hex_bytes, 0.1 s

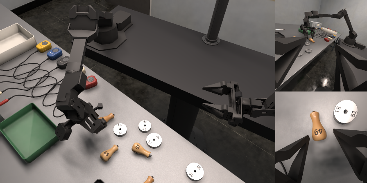R -145 722 465, 35 90 27, 64 -1 -77, 56. L 219 581 466, -98 0 20, 20 -1 98, 66. Camera 756, 0 76 65, 100 1 0

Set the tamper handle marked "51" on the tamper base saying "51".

81684C77E7A57D98EE282800800800800800800000
